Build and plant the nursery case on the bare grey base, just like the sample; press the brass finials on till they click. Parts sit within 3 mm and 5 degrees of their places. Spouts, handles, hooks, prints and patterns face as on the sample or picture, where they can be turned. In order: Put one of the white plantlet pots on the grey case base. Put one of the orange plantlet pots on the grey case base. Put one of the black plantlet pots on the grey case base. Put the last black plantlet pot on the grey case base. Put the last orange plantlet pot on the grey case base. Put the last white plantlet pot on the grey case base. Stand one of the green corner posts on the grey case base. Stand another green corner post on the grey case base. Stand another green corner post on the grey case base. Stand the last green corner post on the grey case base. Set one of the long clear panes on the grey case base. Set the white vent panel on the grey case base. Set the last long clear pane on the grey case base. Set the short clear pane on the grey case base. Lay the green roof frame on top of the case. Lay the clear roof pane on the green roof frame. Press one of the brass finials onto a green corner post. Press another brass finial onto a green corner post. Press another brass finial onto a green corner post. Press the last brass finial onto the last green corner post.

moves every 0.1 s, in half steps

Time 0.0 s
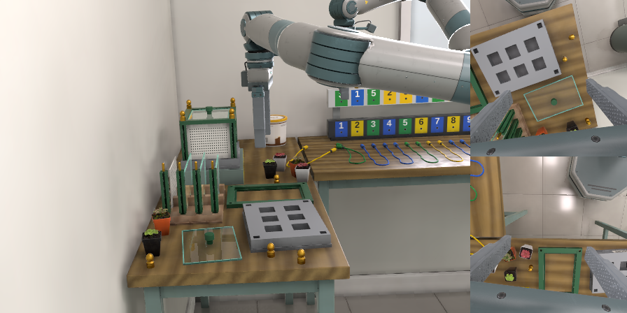C515 R582570700500600500486500401128e659486734 L513577590501600500486500401128e547522512

R501498498 L501498498
R501492498 L503492497
R501478498e494480499 L503478497e499484504
R503458497e494462499 L501460498e499464504
R503440497e496444499 L501442498e499448504
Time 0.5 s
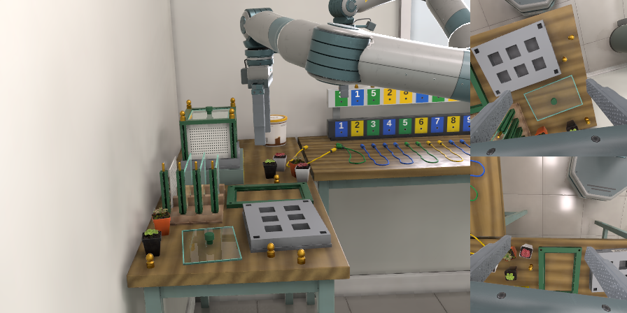C515 R582568700500600500486500401128e659484734 L513575590501600500486500401128e547519513

R503432497e495438497 L503434497e499440504
R503434497e495438497 L503434497e499440504
R501442498e493442498 L501442498e499446504
R501460498e492454500 L501460498e499460502
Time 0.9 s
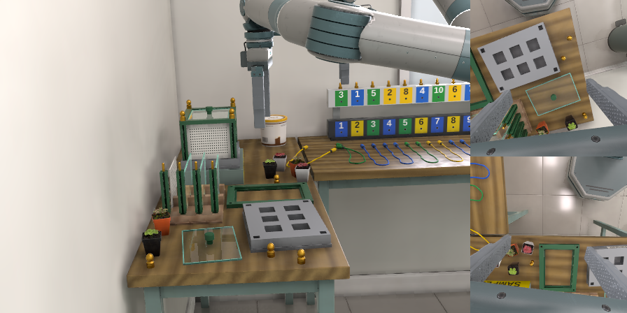C515 R582557700500600500486500401128e659475734 L514564590501600500486500401128e547510513

hold
hold
hold
hold
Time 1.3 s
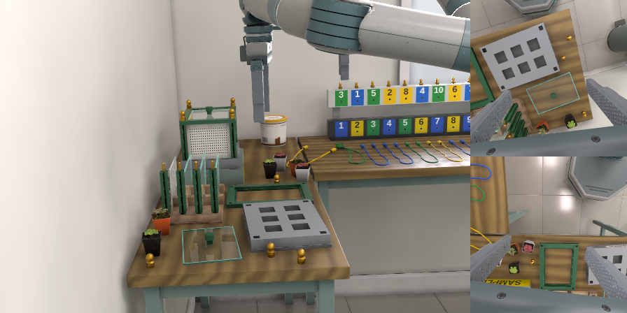C515 R582555700500600500486500401128e659471734 L513562590501600500486500401128e547507513

B501499500
B507495500
B516488500
B528480500
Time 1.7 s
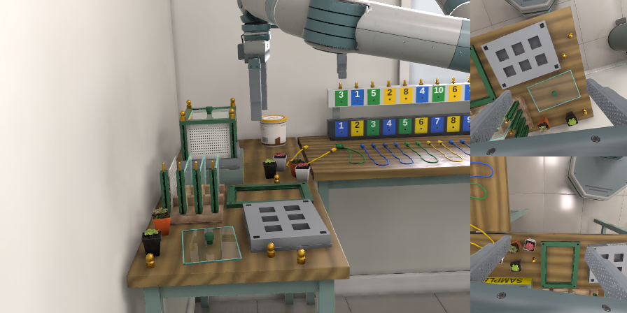C515 R580554702500600500486500401128e657471736 L511561593500600501486501401128e544507515

B538473500
B546468500
B550464500
B551463500
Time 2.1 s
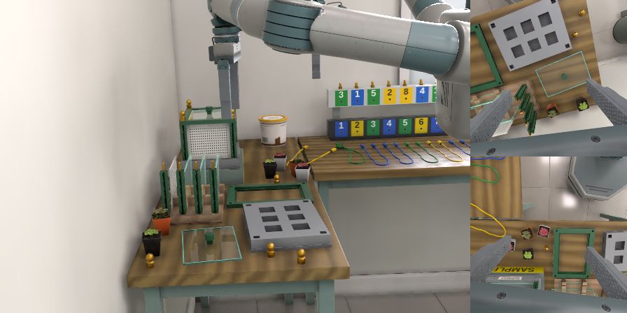C515 R561555720500600500486500401128e640471751 L492562610501600500486500401128e528507530

B549465500
B544469499
B537474499
B528480500
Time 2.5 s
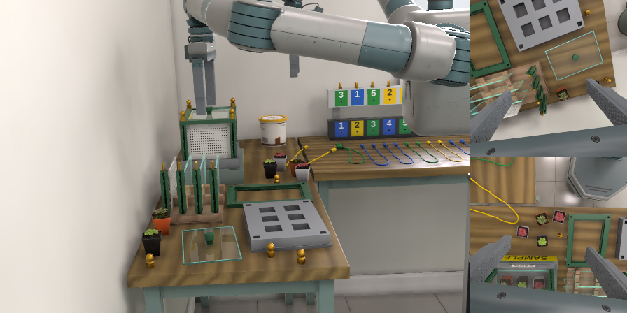C515 R546555735500600500486500401128e625471767 L477562625501600500486500401128e512506545

B517487500
hold
hold
hold
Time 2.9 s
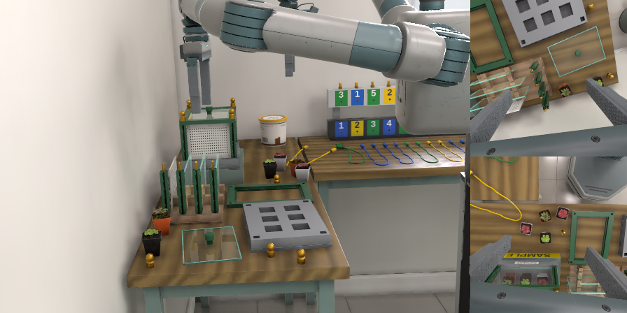C515 R544554737500600500486500401128e621471771 L475562627501600500486500401128e508506549

hold
hold
hold
hold
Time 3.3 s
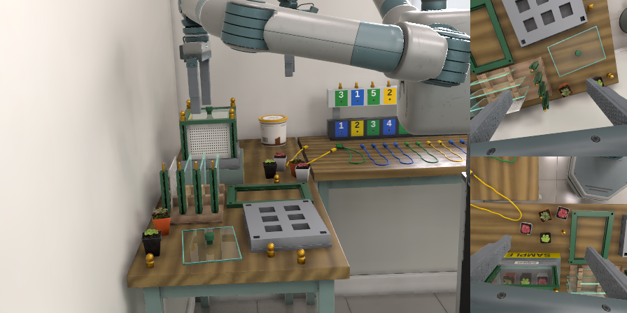C515 R543555737500600500486500401128e621471771 L474562628501600500486500401128e508507550

hold
hold
R505496495
hold
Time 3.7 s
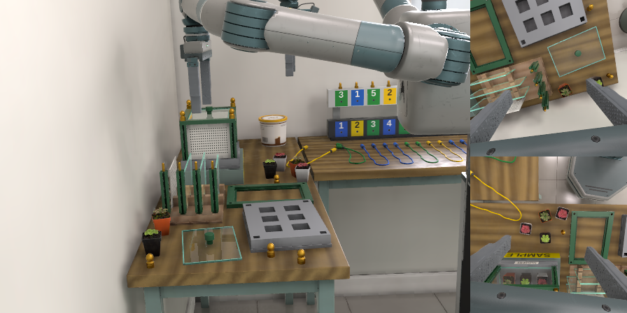C515 R544554737500600500486500401128e621471771 L475562627501600500486500401128e508507550

hold
hold
hold
hold
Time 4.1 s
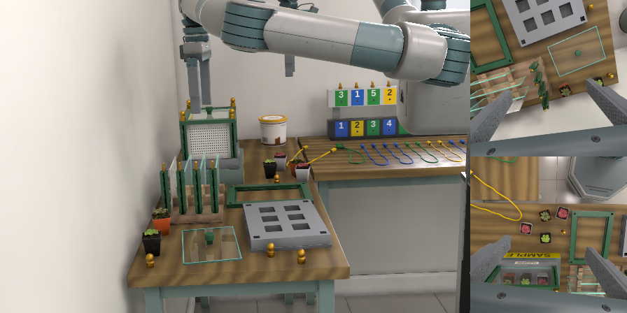C515 R544555737500600500486500401128e621471771 L475562628501600500486500401128e508507550

R504498499
R505498505500502502500
R505500513500504502500
R509500520500506502500e514506505
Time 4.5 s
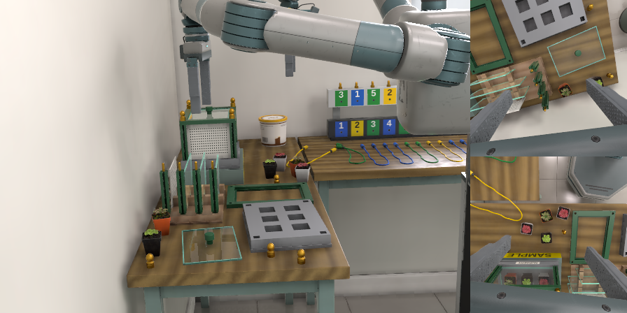C515 R544555738500600500485500401128e622472771 L475562627501600500486500401128e508507550

R511502528500508502500e517506504
R512502534499510504500e524508507
R516506539499512504500e529514510
R517508545499512504500e534520512
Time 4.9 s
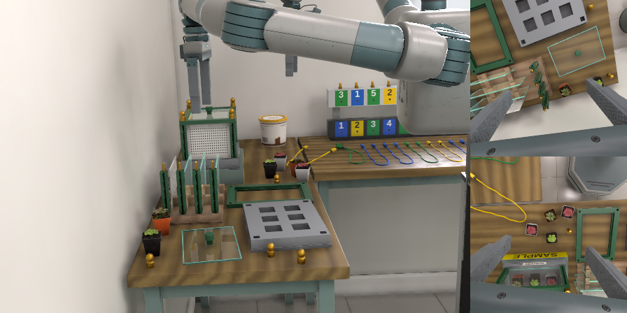C515 R546556744498600499479499402128e626474773 L475562627501600500486500401128e508507550

R522512548499514504500e536524514
R523516552499514504500e539528515
R526520556499516504500e541530515
R526524558499516504500e541536517
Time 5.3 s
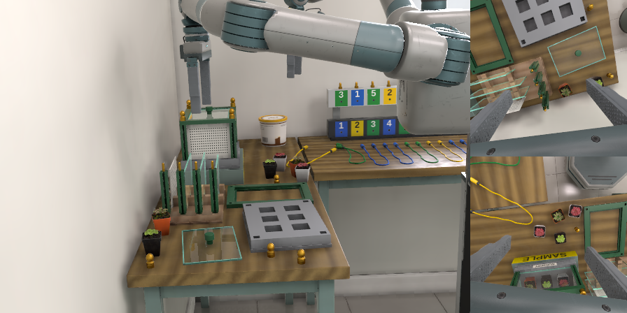C515 R549559753495600498472497404128e633479775 L475562628501600500486500401128e508507550

R528530557497516505500e541542517
R528536555497516505500
R529542553495514503500
R528548549495514503500
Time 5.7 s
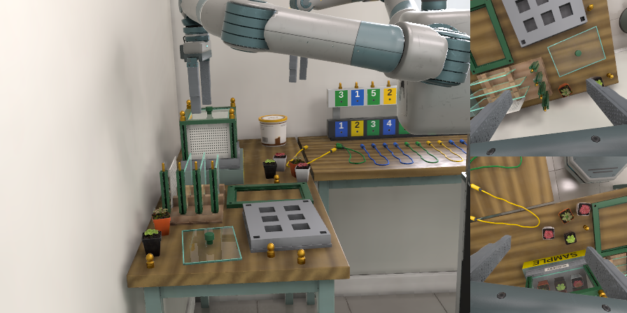C515 R553565762492600496464493407128e641486778 L475562628501600500486500401128e508507550

R527554545494514501500e532564521
R524560541494512501500e528570522
R521566534492512502500e522574522
R517572529492508502500e517578521
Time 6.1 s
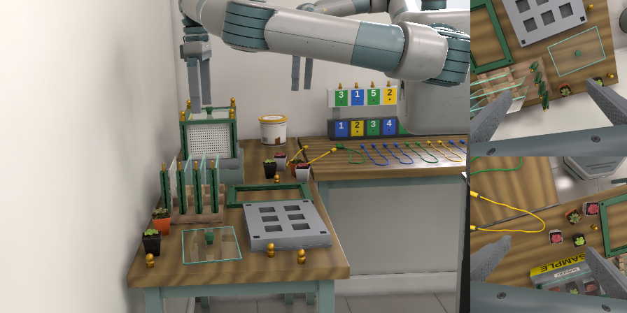C515 R556573769491599493458489410128e647496782 L475562628501600500486500401128e508507550

R513576520492508502500e511582520
R507578513494504499500e505586521
R501578506494504499500e493586520
R496580499493500498500e486586520
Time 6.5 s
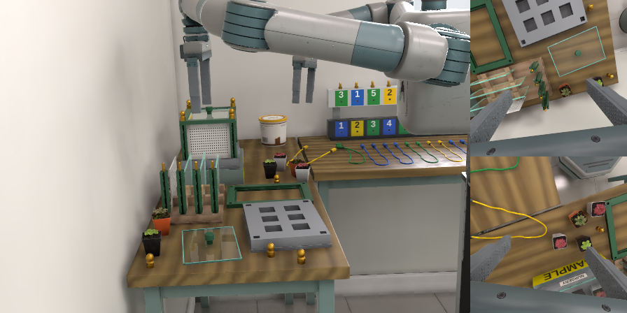C515 R557587772490599488455484412128e649508784 L475562628501600500486500401128e508507550

R490580492e478584518
R487578487495496497500e469580516
R481576482498494499500e466574514
R476572479498492499500e460566512
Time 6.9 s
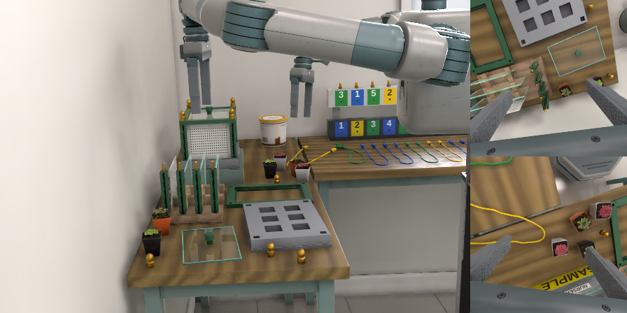C515 R555600770491598485457483412128e645520787 L475562628501600500486500401128e508507550

R472568476500490498500e451560510
R469562474501490498500e447554509
R467558475501488498500e444552507
R467552475503488497500e444548505
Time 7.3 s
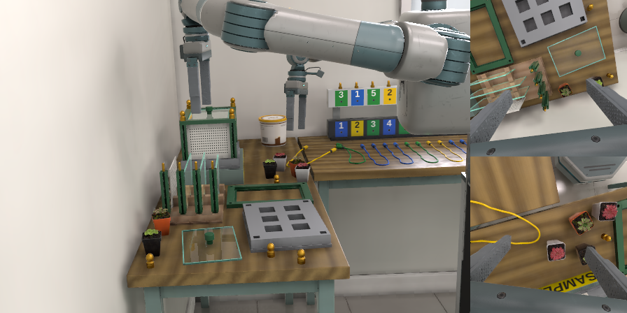C515 R549610767494599484462483409128e638529788 L475562627501600500486500401128e508507550

R467546475505486497500e441538504 Le501500504
R468540477505486497500e441530504
R466534479508486498500e437520503
R462530480510484498500e434514501
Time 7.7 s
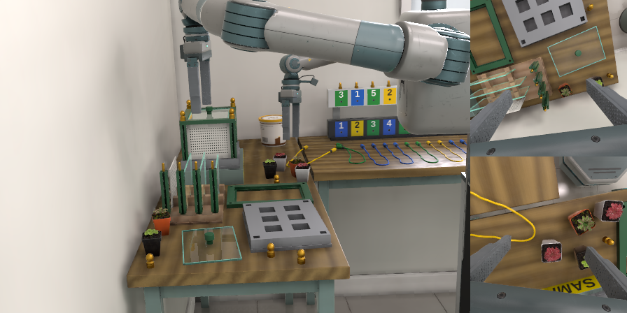C515 R544617763496599487468486406128e631534788 L475562628501600500486500401128e508506550

R463526484510486498500e434508499
R469522489510486498500e440504498
R473516490510488498500e448500498
R478512493510488500500e452496497
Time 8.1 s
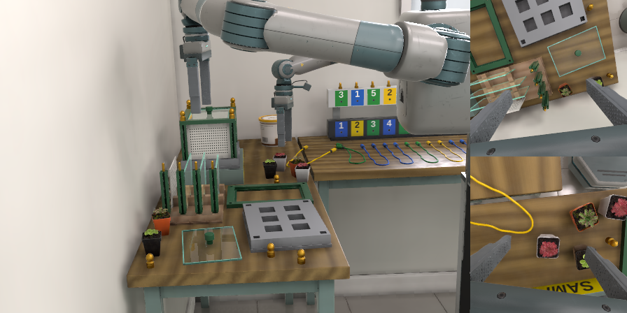C515 R539621762499600492475492404128e622535788 L475562628501600500486500401128e508506550

R478508495510490500500
R481506498510492500500
R481504498510492498500
R485502499508494498500e468496497
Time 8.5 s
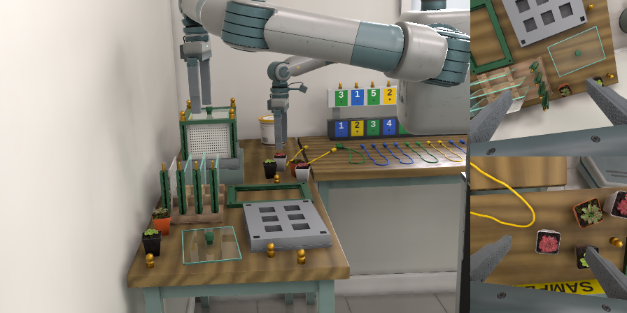C515 R536622761500600496479496402128e616535788 L475562627501600500486500401128e508506550

R487500499506494499500e470492497
R492498500506496501500e477490497
R496498499504496501500
R498498499
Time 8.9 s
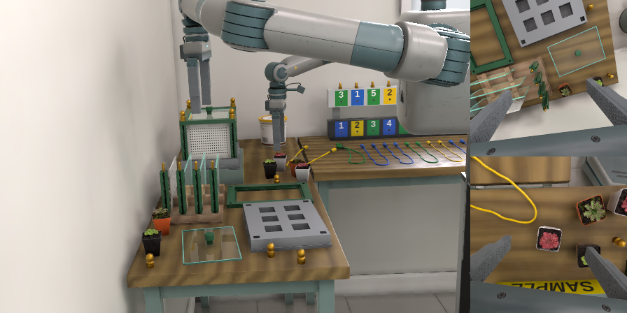C515 R534623762500600500482500402128e613533787 L475562628501600500486500401128e508506550

hold
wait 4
R503496497
R503494495
hold
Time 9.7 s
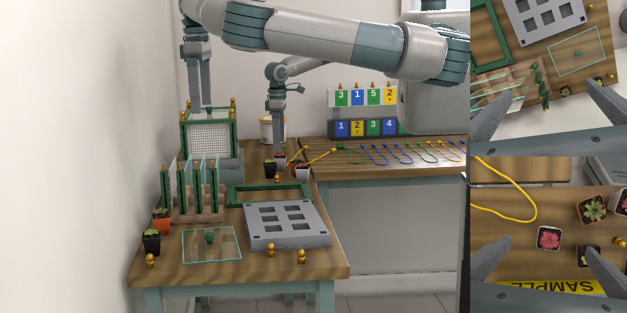C515 R534623762500600500483500402128e613533787 L475562628501600500486500401128e508506550

hold
hold
hold
R501498498500500500460
R501498498500500500460
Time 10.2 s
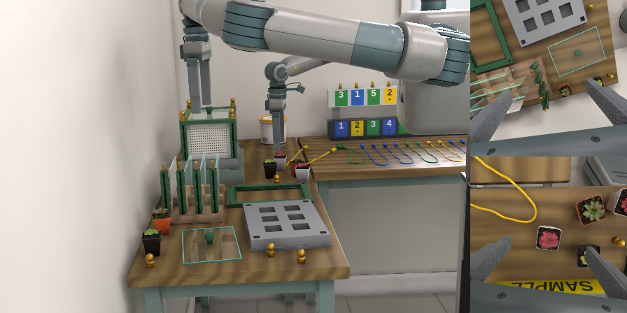C515 R534622761500600500483500402113e613533787 L475562628501600500486500401128e508506550

R501498498500500500460
R503498497500500500462
hold
hold
R501508498
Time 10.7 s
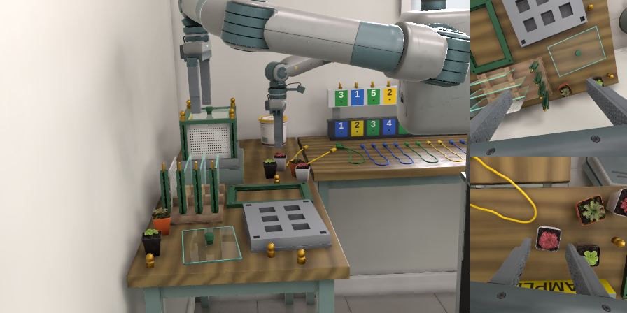C515 R534622761500600500483500402060e613533787 L475562628501600500486500401128e508506550

R504526499
R504546499
R504560499
R503562497
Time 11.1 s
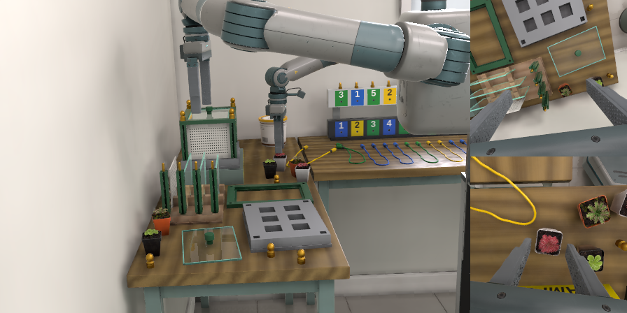C515 R534628761500600500483500402060e612535787 L475562627501600500486500401128e508506550

R503558497
R503542497
hold
R501508498
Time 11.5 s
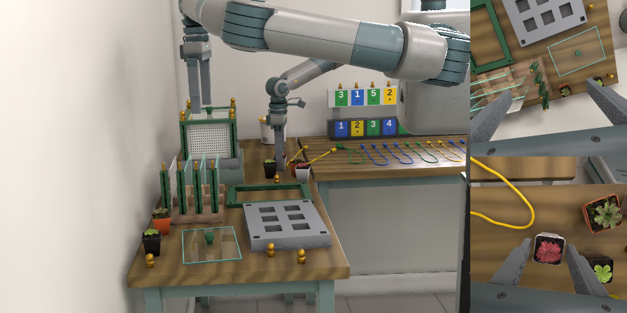C515 R534636761500600500483500402060e610537786 L475562628501600500486500401128e508506550

hold
hold
hold
R501496498502500500487 L501498498500500500460
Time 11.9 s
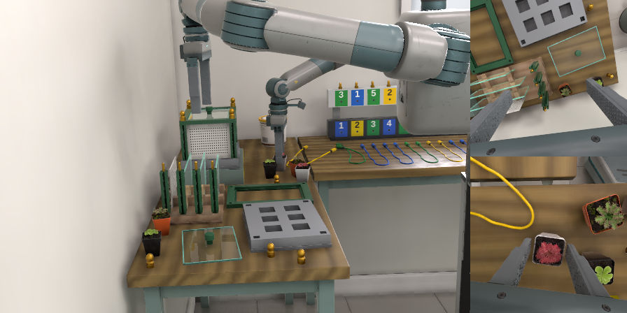C515 R534637761500600500483500402060e610537786 L475562627501600500486500401125e508506550

L501498498500500500460
L503498497500500500460
L503498497500500500472
R501498498
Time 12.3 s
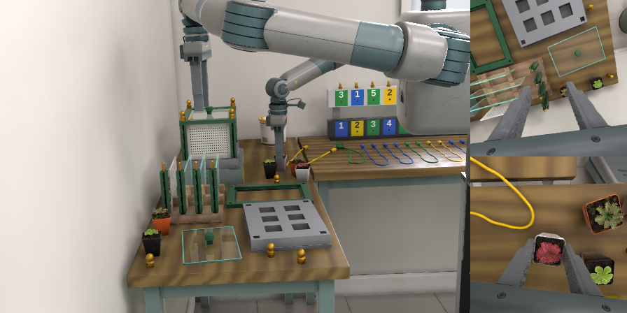C515 R534637761500600500483500402048e609537786 L475562628501600500486500401060e508506550

hold
R501484498 L493508496500496500500
R501460498 L477522491500492500500
R501426494500502500500 L455546484500484500500
R501394487500504500500 L433566477500476502500
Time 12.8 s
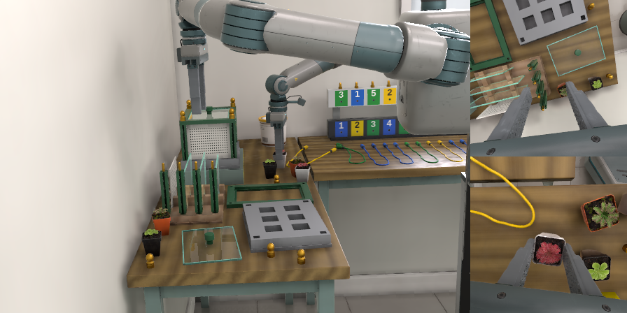C515 R534632761500600500483500402048e611536787 L472565627501600500490500401060e508508550

R496380468500512500500 L417584471500470502500
R494382440500524500500e484468500 L406594469500466502500
R488408406500536500500 L402598468500466502500
R483442379500542498500 L400600468500464502500
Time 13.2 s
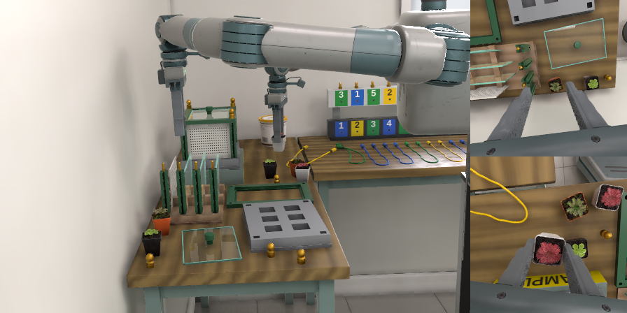C515 R533615754500600500472500404048e610531787 L458579622501600500507500400060e506516552

R481472361500544498500 L409606472500468502500
R479490353500544498500 L427616476500472502500
R479498351500542500500 L448630482
R481504350500542500500e381504459 L472638488501490504500
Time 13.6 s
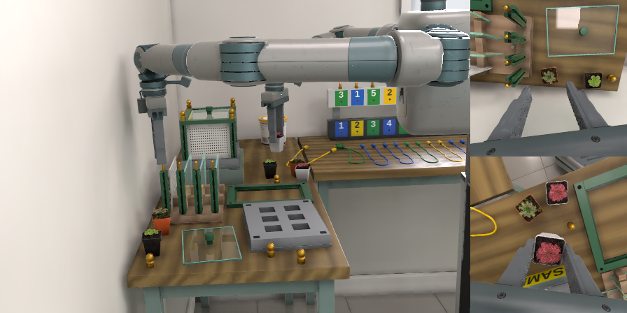C515 R530611735500600501453501412048e596531783 L446594619501600500522500402060e505527558

R481506350498542500500e382506454 L488638495
R480508348498542500500e375506443 L500632498
R480512347498544500500 L502614500
R480512347500544500500 L502588500
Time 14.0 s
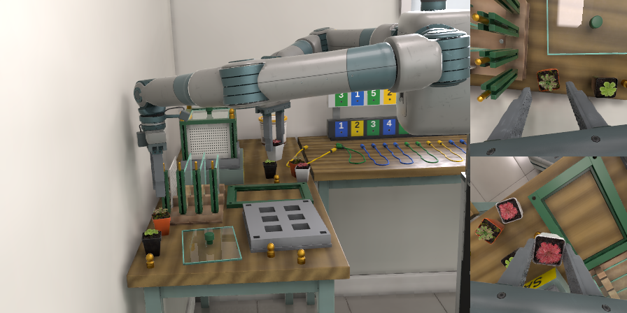C515 R527613711500600500434501425048e577532775 L443616618500600500524500403060e505539560

R480512347500544500500 L501558498
R480512347500544500500 L503532497
R480512347498544500500e381520399
R480512347499544502500 L503502497
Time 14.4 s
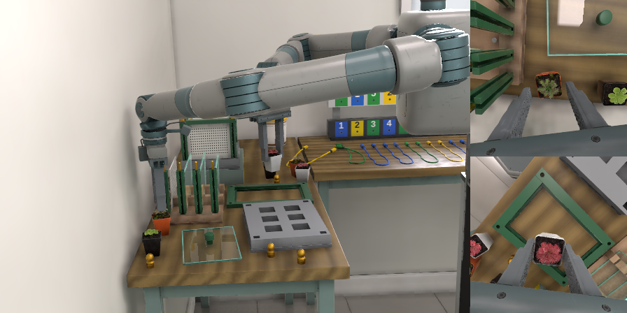C515 R523615685501600501416501445048e557536761 L443626618500600500524500403060e506543561

R480512347499544502500
R480512347498544500500
R478512347498544500500
R478512347500544500500
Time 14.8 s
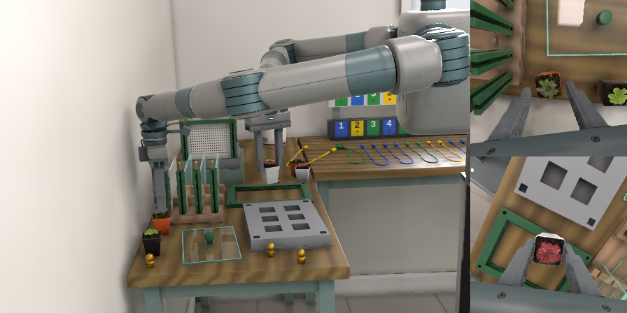C515 R520618660501600500406501467048e541539742 L443626618500600500524500403060e506543560

R479514353500542502500e425522366
R481520361500540502500
R485528386499534502500
R492536422
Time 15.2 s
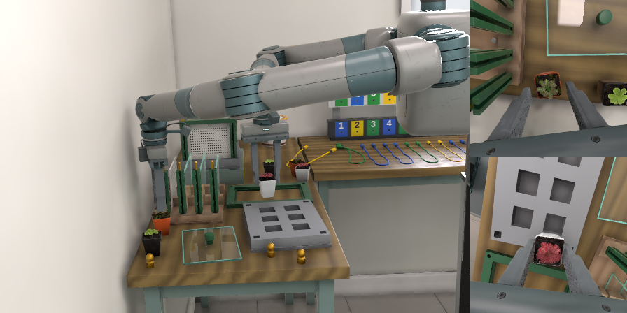C515 R516621638501600501401501489048e530543721 L443626618500600500524500403060e506543560

R496534458498512500500
R500524484
hold
hold
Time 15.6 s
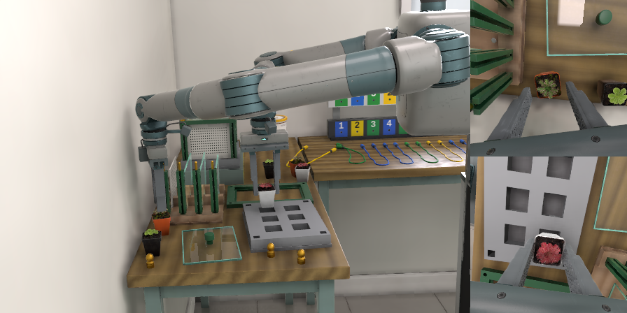C515 R516625633501600500400501494048e529547716 L443626618500600500524500403060e506543560

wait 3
R502498501
R503498503 L506496501
hold
hold
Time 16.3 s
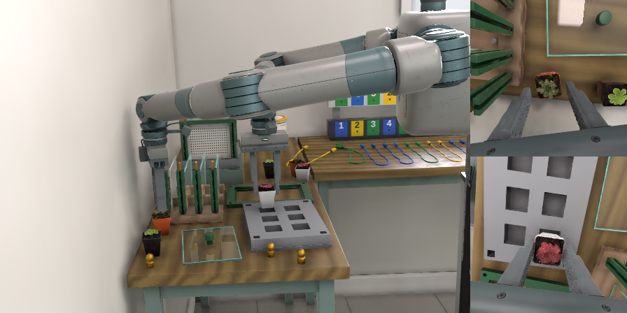C515 R516626633501600500400501494048e529547716 L443626618500600500525500403060e506543560

hold
hold
R502512501 L502512500
R502526501500498502500 L500526500498502499500
R502538501 L500544500
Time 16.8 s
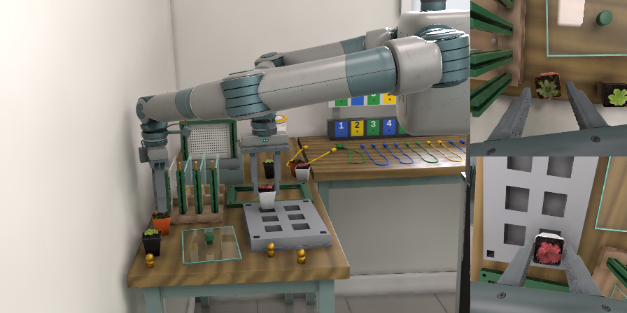C515 R516627633501600500400501494048e529548716 L443627618500600500524500403060e506544561

R500542500 L500550502
R500536500 L502546501
R502528500 L504536499
R502518500 L504522499
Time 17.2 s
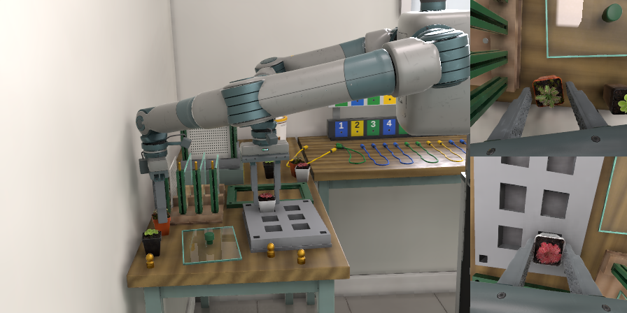C515 R516633633500600500400500493048e530552716 L443635618501600499524499403060e506549564

R504508499
hold
hold
R502500500500500500512 L502498500500500502486
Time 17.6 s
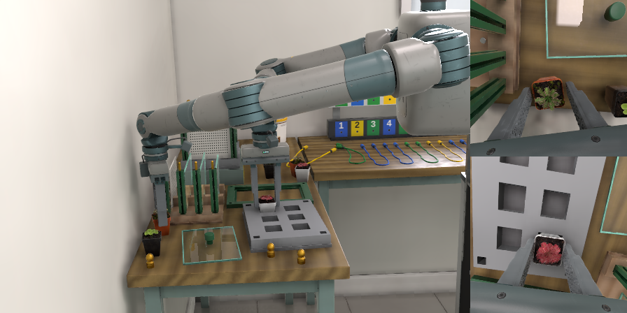C515 R516635633500600500400500493048e530552716 L443637618501600499524499403060e506549564

hold
hold
hold
R502494500 L504494499
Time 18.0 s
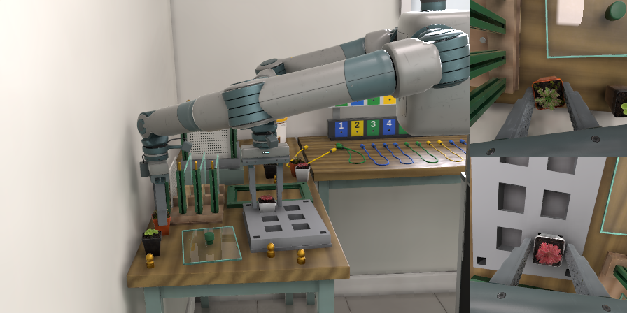C515 R516635633500600500400500493060e530552715 L443637618500600500524500403047e506549564

R502474501 L504476499
R503450503 L510456500
R503428520 L541444498500502500500
R505420540 L577446496500504500500
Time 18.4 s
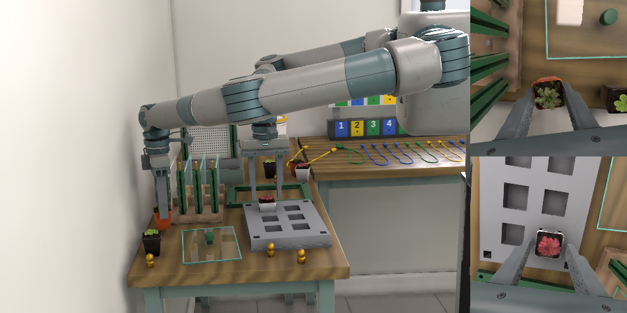C515 R516629634500600500400500493060e529549717 L444632618500600500524500403047e506546561

R508438576 L612458494500508500500
R513464606 L630468494500508500500
R515488630 L641478495501510498500
R515498640e568484620 L643482495501510498500
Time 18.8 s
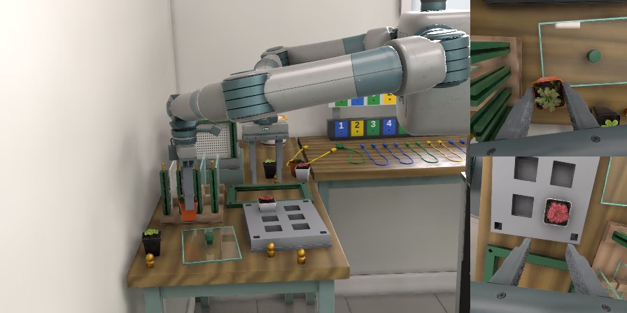C515 R517622648500600500400500493060e535544730 L462626617499600500520500402047e507542546

R514502643500502500500 L643484495501510498500
R514502643 L644482492500508498500
R516502642 L644482492500508498500e507486461
R516502642 L644482492500510498500
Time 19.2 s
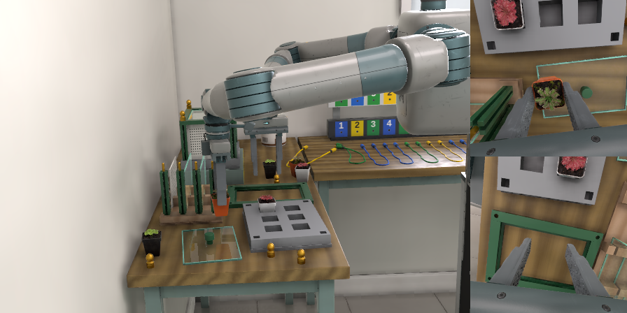C515 R519622673500600499400499494060e547542750 L487624617499600500514500401047e508540536

R516502642 L643484495501510498500
R516502642 L643486495501510496500
R515502640e600486581 L634492493501508496500
R513502641e600482575 L619500492500508498500
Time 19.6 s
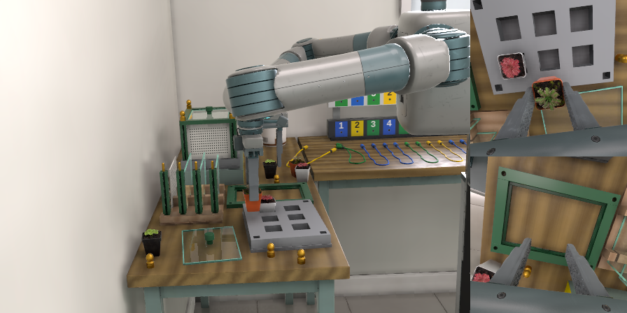C515 R520623696500600499400500494060e563540765 L508622616499600501509501400047e509539532

R513502641 L589516493500506498500
R513502641 L557526497
R514500643502502500500 L529524499
R513500641 L512514499
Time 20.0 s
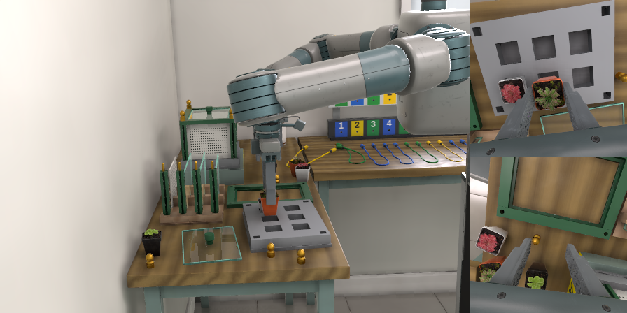C515 R522623719500600500400500494060e580538776 L517625616500600500507500400047e510542532

R513502633
R512506620
R510510592
R508516566
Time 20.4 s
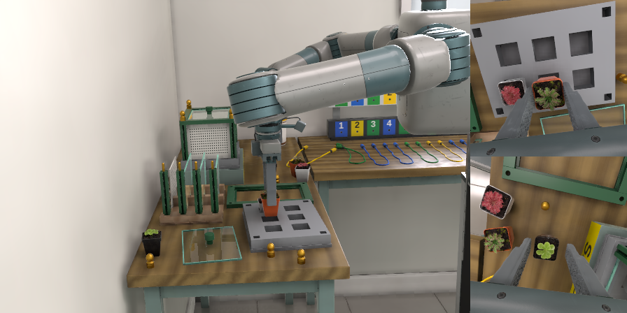C515 R523625737500600500400500495060e592537782 L517625616500600500507500400047e510543533

R504512536
R504508516
hold
hold
hold
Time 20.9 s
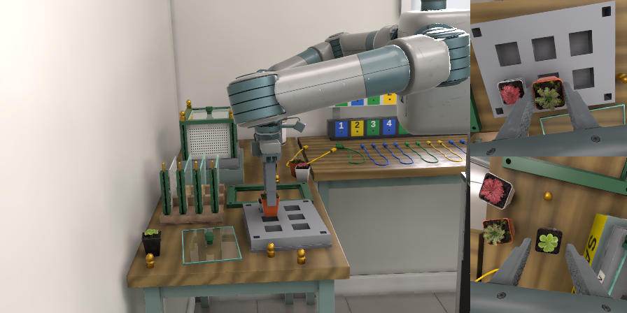C515 R524626741500600500400500495060e595538783 L517626616500600500507500400047e510543533

hold
hold
R501496496e491492498
L501500496
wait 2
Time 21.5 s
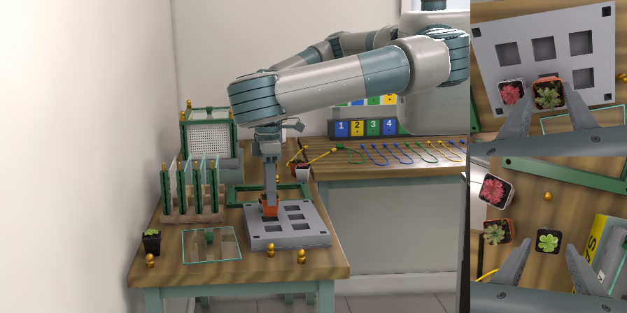C515 R524626740500600500400500495060e594537783 L517626616500600500507500400047e510543532

hold
hold
R503520497 L501512498
R503542495498500500500 L500524498
R505558495 L500536498
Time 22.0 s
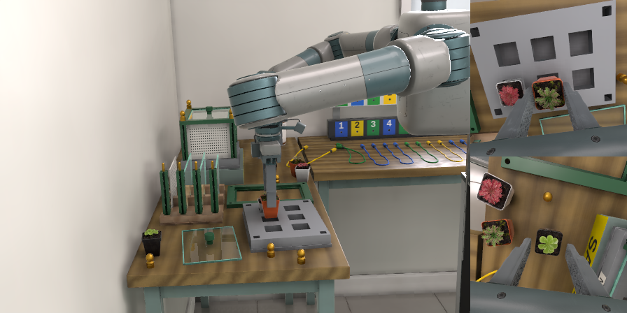C515 R524629740500600500400500495060e594537782 L517627616500600500507500400047e510544532

R503558497 L500540498
R503540497 L501534498
L503528497
hold
